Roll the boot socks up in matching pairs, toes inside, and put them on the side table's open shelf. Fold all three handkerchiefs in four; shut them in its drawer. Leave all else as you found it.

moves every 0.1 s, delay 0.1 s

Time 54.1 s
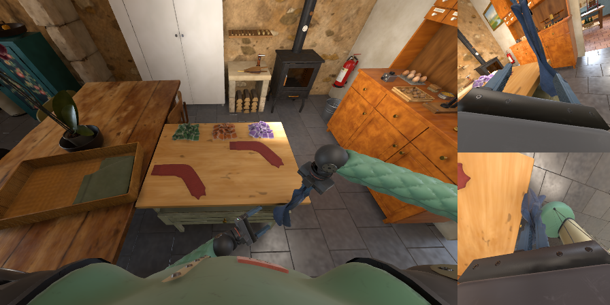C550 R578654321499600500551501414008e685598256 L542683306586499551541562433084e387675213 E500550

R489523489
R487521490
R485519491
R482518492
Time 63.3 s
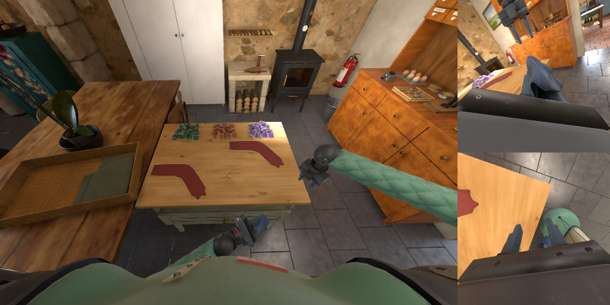C550 R594672341499600500551500414048e684601255 L542682305586499551540562433004e386675213 E500550

hold
hold
hold
hold
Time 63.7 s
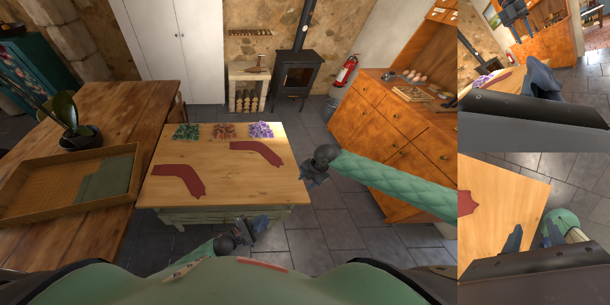C550 R594672341499600500551500414048e684601255 L542682305586499551540562433004e386675213 E500550

hold
hold
hold
hold
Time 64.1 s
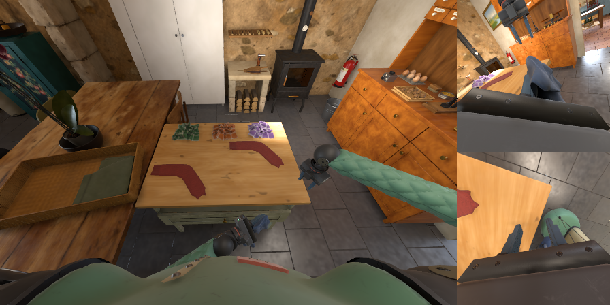C550 R594672341499600500551500414048e684601255 L542682305586499551540562433004e386675213 E500550

hold
hold
hold
L499499499508500504500
L499499499516500509500
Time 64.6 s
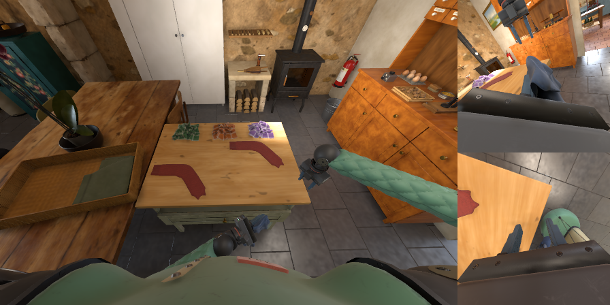C550 R594672341499600500551500414048e684601255 L542682305586499551539566435004e386675213 E500550

L499499499525500515500
L499499499532499519500
L499499499536499521500
L499498499536500521500
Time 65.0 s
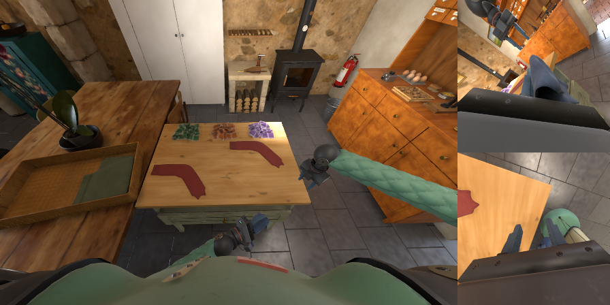C550 R594672341499600500551500414048e684601255 L542683305586499551522591465004e386675213 E500550

L499498499537500522500
L499499499536499521500
L499499499536499521500
L499499499536500521500
